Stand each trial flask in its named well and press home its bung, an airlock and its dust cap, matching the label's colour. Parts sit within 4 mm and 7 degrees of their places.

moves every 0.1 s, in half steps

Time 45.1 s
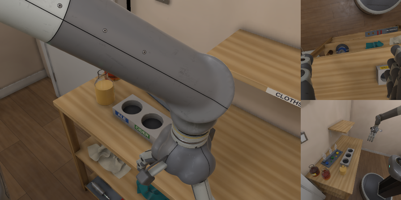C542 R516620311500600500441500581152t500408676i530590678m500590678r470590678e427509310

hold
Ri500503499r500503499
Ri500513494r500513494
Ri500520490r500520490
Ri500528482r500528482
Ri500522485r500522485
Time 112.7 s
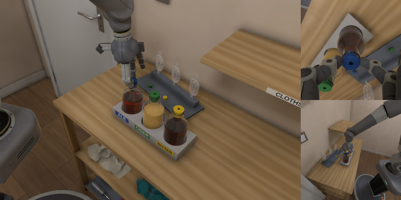C542 R484640431514599500510499600031t500472675i530606672m500527678r470595676e418510379

Rt500496500m500502500
Rt500495500m500503500
Rt500494501i500509494m500506500r500514492
Ri500515489r500519489
Ri500512492m500503500r500523485
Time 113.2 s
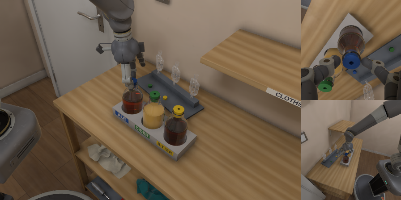C542 R485641431514599500510499600043t500466676i530612668m500533678r470605671e418510379

R500500500r500517488
R500498500t500499500i500506495r500511491
R500482500i500505496r500506495
R502466504i500505496r500504497
R503470523499500510500i500505496
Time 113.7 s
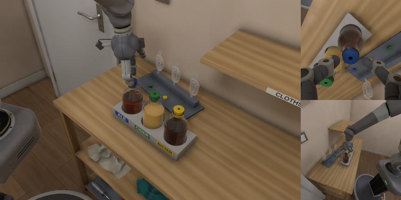C542 R485636432513599500510499600045t500465676i530621660m500533678r470625657e417509378

R507488539501500520500
R510504542501500520500
R505508530500500514500
R500514514500500508500
R502520504
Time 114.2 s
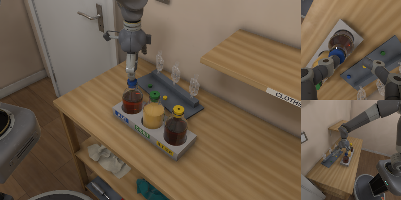C542 R486636439500600499509501600045t500464676i530625657m500533678r470625657e425513384

R500528500
R500534500
R500536500
R499532501t500499502
R499518501
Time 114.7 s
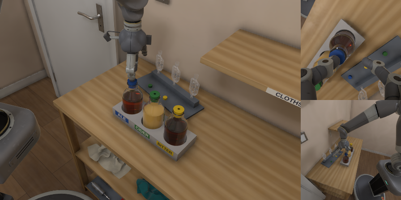C542 R486637439500600497510503599045t500465674i530625657m500533678r470625657e426514385

R499500501t500499503
R500476500
R500454497
R499452499t500501500
R500466500t500500499
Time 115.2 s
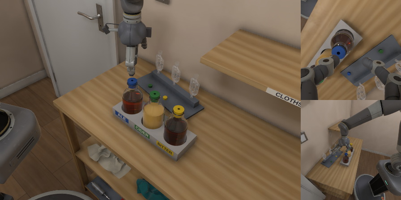C542 R485629439500600500509500600046t500464677i530625657m500533678r470625657e422512382

R501484501
Rt500500499
hold
R500500500
R500502500
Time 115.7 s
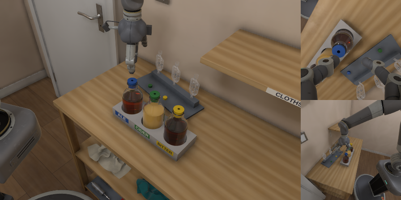C542 R486627440500600500509500600046t500464676i530625657m500533678r470625657e422511381

R501520501
R501540501
R501544501
R500538503
R497530500
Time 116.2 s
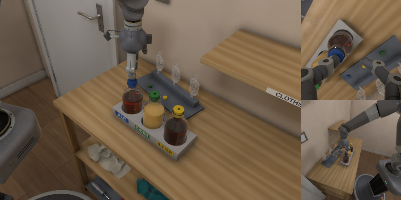C542 R486637440500600500510500600046t500464676i530625657m500533678r470625657e425513384

R499526499
R500532500
R499538501
R500540503t500498502
R500536503t500498503
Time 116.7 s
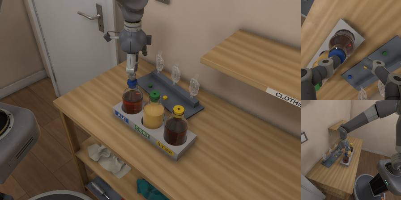C542 R486637440500600496510503599044t500466673i530625657m500533678r470625657e426514386

R499522501t500497504
R499502501508500500500
R500478500t500496504
R499456499
R499448499t500499500
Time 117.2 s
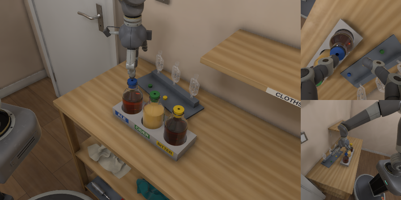C542 R486631440500600499510501599048t500462678i530625657m500533678r470625657e423513383

R500462500t500502499
R501482501t500502498
R501494501
hold
hold
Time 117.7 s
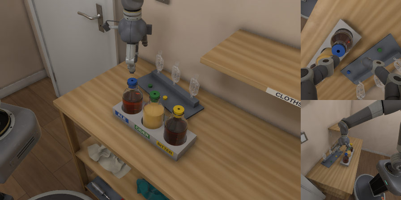C542 R486627440500600500510500600046t500464676i530625657m500533678r470625657e422511381

R505492518500492500500t500504500m500496500
R511482538501484499500t500505500m500495500
R516476553501478499500m500495500
R520470563501470499500t500502500
R523472566503466497500t500506498i500497503m500490497r500497502
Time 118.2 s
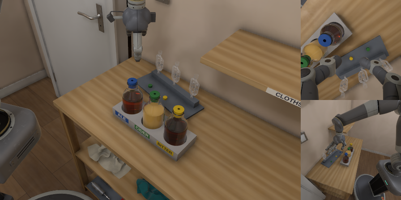C542 R490621453501600501489499599036t500469676i530625657m500528678r470625657e425514385

R524476564503466497500t500502500i500499500m500496499r500499500
R526478560503466497500t500508498i500497503m500489497r500498502
R527482559503466497500t500499501i500501499m500504502r500503498
R528488557503466497500i500505496
R531492557504466498500i500504496m500507502
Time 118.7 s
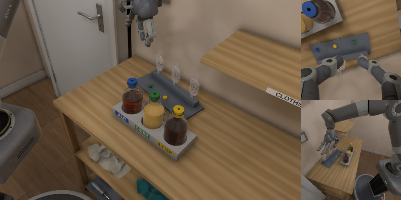C542 R496616468502600503461498592028t500472675i530622659m500524678r470624657e432521393

R534498557504466498500
R535506556504466496500
R534514554504466496500
R535522553503466497500
R537532551503466497500
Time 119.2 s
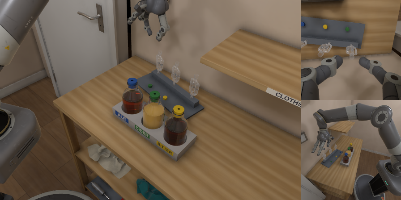C542 R506618483502600507433497574033t500471676i530625657m500527678r470624658e443533403

R537544551504466496500
R532556544504468496500
R528564535503470497500
R519558521504478498500
R510544510504486498500
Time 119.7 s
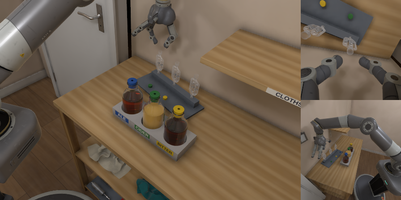C542 R514635494502599510414496551033t500471676i530625657m500527678r470624658e451548411

R503520503
R499506501501498499500
hold
hold
R500514497
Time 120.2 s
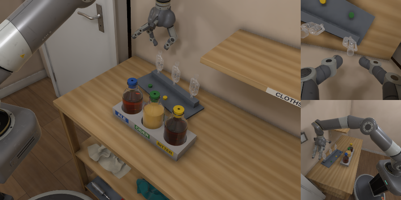C542 R514636494502599511413497549033t500471676i530625657m500527678r470624658e452549411

R498528496500498500500
R500534497
R499532499
R499530499
R500524500
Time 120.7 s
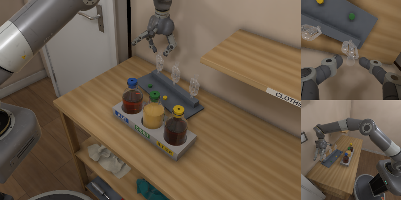C542 R514645494502599511413497548033t500471676i530625657m500527678r470624658e453551411

R501512499
hold
R500500500
hold
Rt500504500m500496500r500501499
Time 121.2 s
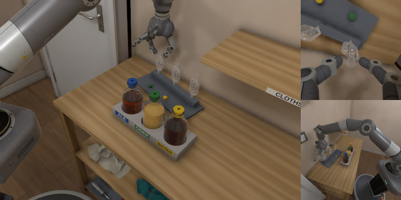C542 R514646494502599511413497548033t500471676i530625657m500527678r470624658e454551411

Rt500505500m500495500
Rm500495500
Rt500505500m500495500
Rt500505500m500495500
Rt500505500m500495500
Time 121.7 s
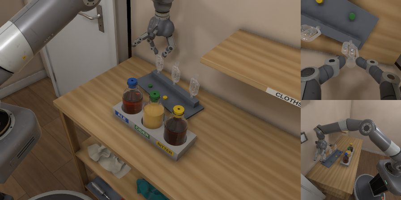C542 R514646494502599511413497548019t500478676i530625657m500520678r470623659e454551411

Rt500505500m500495500
Rt500505500m500495500
Rt500505500m500495500
Rt500508497i500497503m500486494r500500499
Rt500517492i500493506m500472486r500497503
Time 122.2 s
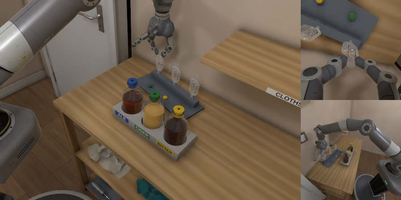C542 R514646494502599511412497548012t500481676i530624657m500517679r470623659e454551411

Rt500525487i500493506m500461477r500493506
R500496500i500492506m500463478r500492506
R500480500t500525488i500492506m500461478r500491506
R500458497t500524488i500492506r500493505
R501436487i500492505r500492505
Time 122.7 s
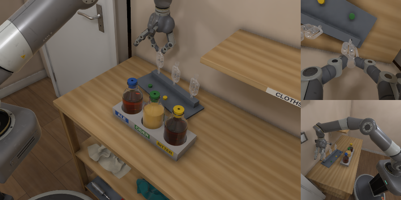C542 R514640493502599511412497548009t500483675i530612667m500515678r470611668e453550410

R504420473i500492505r500492505
R507418449i500492505
R511424428i500492505r500494503
R510430416499498501500i500492504r500495502
R510434413
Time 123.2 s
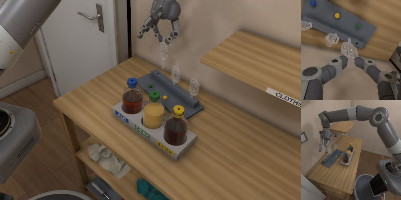C542 R516619476502599511412497548009t500483675i530599674m500515678r470600674e449535399

R510438411499498501500i500496502r500495502
R513440408499496501500i500496502r500495502
R513442405
R512446406499496501500
R510450405499496501500
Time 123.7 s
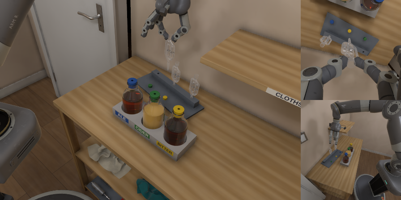C542 R520604451502599511411497545009t500483675i530595677m500515678r470595676e443523383

R513452402499496501500
R513456399497494503500
R513460399499494504500
R513468396500494503500
R513474394499494501500
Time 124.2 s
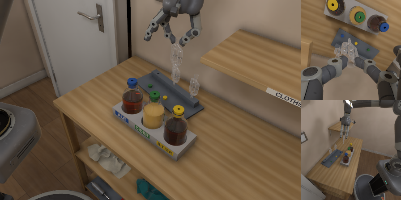C542 R524593423500599512408495540009t500483675i530595677m500515678r470595676e437515370

R513482394499492501500
R513494394499492501500
R511514398499494501500
R509530409499496501500e499496466
R505540439
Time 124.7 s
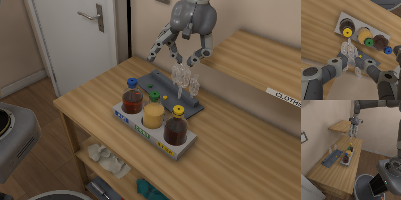C542 R526594398498599511406495534009t500483675i530595677m500515678r470595676e434513360

R503538467499498501500
R500524489
hold
hold
hold
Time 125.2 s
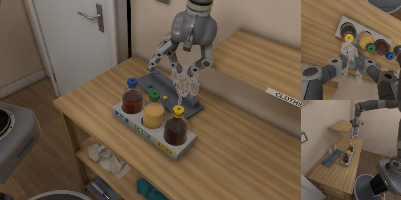C542 R527600393498599511406494534009t500483675i530595677m500515678r470595676e435513358

hold
R501506501
R503512500
R503512500
R500510500
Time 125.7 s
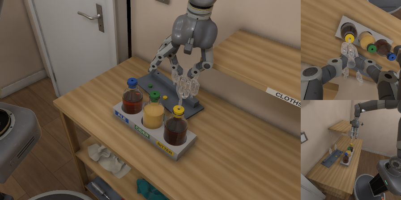C542 R527602393498599511406494534009t500483675i530595677m500515678r470595676e436513359

R497508500
R499508501
R500506500
hold
hold
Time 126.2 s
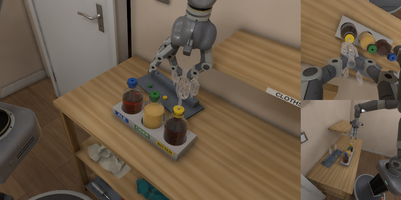C542 R527603393498599511406494534009t500483675i530595677m500516678r470595676e436513359

R500500500
R500494500
R500488500
R500486500
R500490500
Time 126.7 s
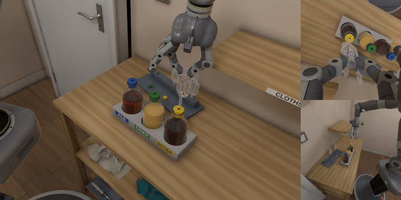C542 R527601393498599511406494534009t500483675i530595677m500516678r470595676e436513359

hold
R500500500
hold
hold
hold
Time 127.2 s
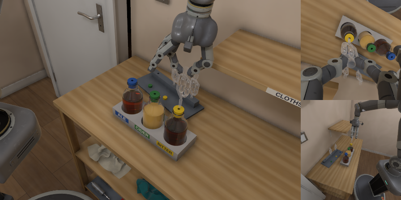C542 R527601393498599511406494534009t500483675i530595677m500516678r470595676e436513359

R499506501
R496512502
R497514500
R499512501
R500508500
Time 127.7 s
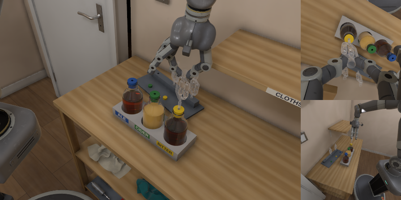C542 R527603394498599510406494534009t500483675i530595677m500516678r470595676e436513359

hold
hold
R500508500
R500514500
R500518500
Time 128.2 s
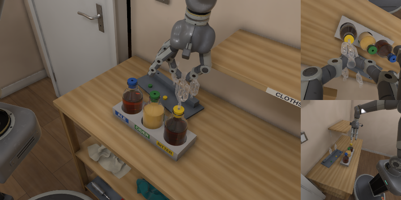C542 R527606394498599511406494534009t500483675i530595677m500516678r470595676e436514359

R500516500
R500510500
hold
hold
Rt500518492m500469484
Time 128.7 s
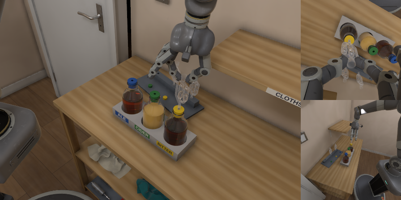C542 R527607394498599511406494534009t500483675i530595677m500516678r470595676e437514359

Rt500506498m500489496
Rt500499500m500501500
Rt500498500m500502500
Rt500497500m500502500
Rt500496500m500503500
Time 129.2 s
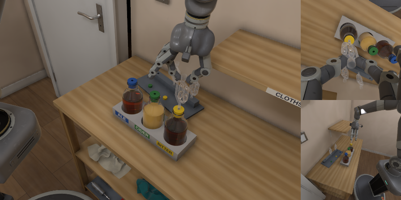C542 R527608394498599511406494534015t500480675i530595677m500519678r470595676e437514359

Rt500489500i500515492m500510500r500514493
Ri500520488r500517491
Ri500521487m500506500r500517490
Rt500497501i500516489r500516489
R500496500i500511491r500514490
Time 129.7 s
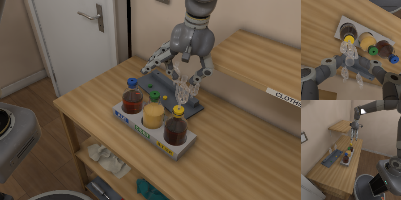C542 R527608394498599511406494534033t500470676i530619662m500527678r470617664e437514359

R500480500i500507494r500510492
R497464500i500503497
R483462506493500499500i500505496r500502498
R471472514487500496500
R468490516486500498500r500501499
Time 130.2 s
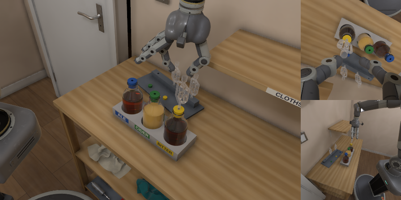C542 R523600395500600505406498534033t500470676i530624658m500527678r470624658e432512360

R471504514487500499500
R485516507
R496522502497500500500
R499528499t500499500
R499536501
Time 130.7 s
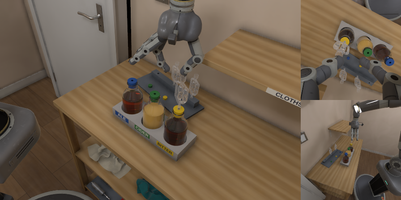C542 R520602396502600500406502534030t500474674i530625657m500527678r470624657e429510362

R499536501t500496502
R497530500t500494503
R497516500
R497498500t500493504
R499476499t500493503
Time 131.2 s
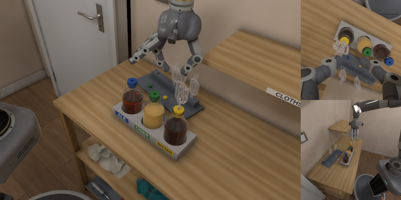C542 R520601396501600499406501534035t500469676i530625657m500527678r470624657e429510362

R501454499t500495502
R500452500t500501500
R499466501t500503499
R500484500
hold
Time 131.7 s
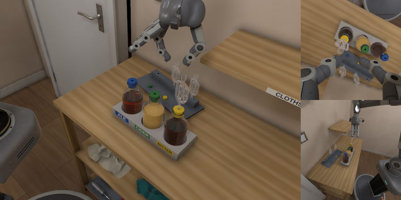C542 R520592396500600500406500534035t500469676i530625657m500527678r470624657e428510362

hold
hold
R501506523500502500500
R503514547501504499500
R505526571503504500500
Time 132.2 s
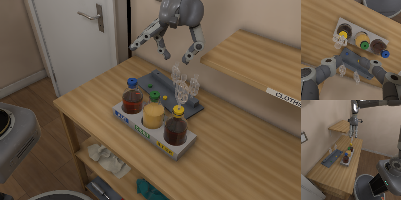C542 R520594403500600501407500536034t500470676i530625657m500527678r470624657e430511363

R507532586504504498500
R512538594504504498500
R513540597506506500500
R518540597506506500500
R520542596506506497500
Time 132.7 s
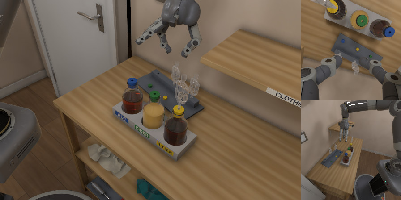C542 R524605429500600504409498540034t500470676i530625657m500527678r470624657e440518372

R518544594506506497500
R518544594507504498500
R519546593507504498500
R521550591504504498500
R519554590504504498500
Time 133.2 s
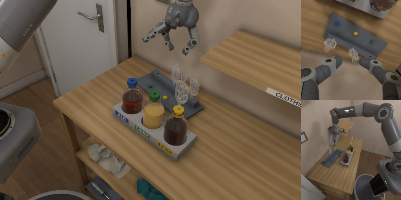C542 R528618455500600507411497545034t500470676i530625657m500527678r470624657e452530386

R518558586506504497500
R518564575506504497500
R516566562
R512558542503502497500
R508544521
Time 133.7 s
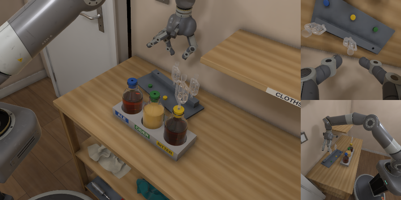C542 R532635472502600510412497547034t500470676i530625657m500527678r470624657e459546399

R503520506
hold
hold
hold
hold
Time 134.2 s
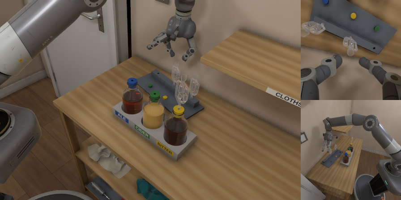C542 R532636472502599510412497547034t500470676i530625657m500527678r470624657e460547399

R499514499501502501500
R498528496
R498534496500502500500
R499532499
R497528500
